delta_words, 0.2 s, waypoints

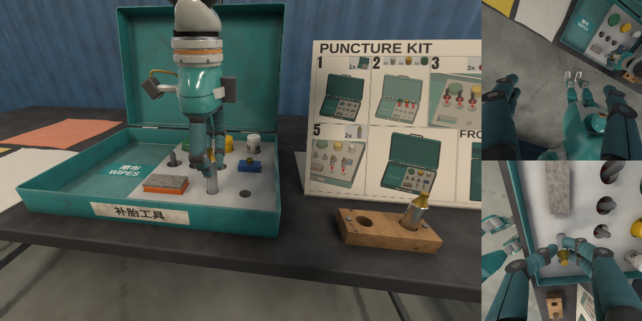R -51 162 287, 1 100 5, 13 -5 99, 7, tips 0 -14 145, 12 8 146, -12 12 147. L -331 -236 189, 0 100 0, 95 0 30, 126, tips 0 75 145, 12 -74 147, -12 -74 147. Base. Head -17 29. Camera 248, 0 48 88, 100 0 0

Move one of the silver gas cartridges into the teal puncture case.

R down 2 close 7t500515493i500491496m500486494 L right 0 B500500500
